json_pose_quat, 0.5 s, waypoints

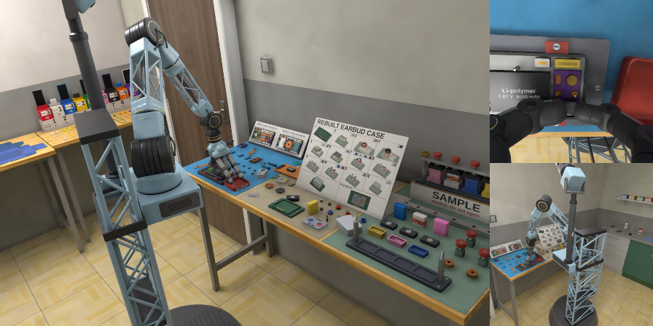R 411 343 30, 4 -5 -100, 23 -97 6, 6, tips 0 -17 158, 30 116 164, 0 13 160, -30 116 164. Camera -138 -1312 851, 34 85 -41, 90 -42 -12
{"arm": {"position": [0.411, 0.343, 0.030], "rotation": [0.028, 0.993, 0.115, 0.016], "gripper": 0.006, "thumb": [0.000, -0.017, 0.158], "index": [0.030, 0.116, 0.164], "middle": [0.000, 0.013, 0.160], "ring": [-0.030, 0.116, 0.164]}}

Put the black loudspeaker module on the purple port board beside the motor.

{"arm": {"position": [0.411, 0.342, 0.027], "gripper": 0.000, "thumb": [0.000, -0.015, 0.157], "index": [0.030, 0.119, 0.162], "middle": [0.000, 0.011, 0.159]}}
